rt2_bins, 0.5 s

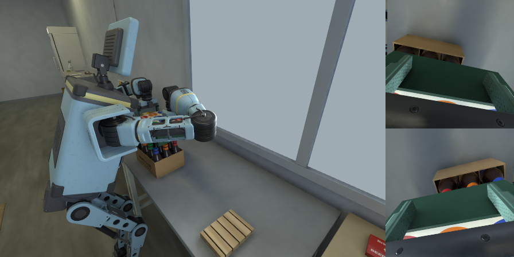R 374 -154 1018, 1 -1 -100, -100 -4 -1, 110. L 361 135 1015, 2 -1 -100, 100 4 1, 110. Base. Camera -82 -933 1444, 54 73 -42, 79 -61 -3

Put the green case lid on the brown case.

0 98 118 127 127 128 129 0 96 118 127 129 129 130 0 128 128 128
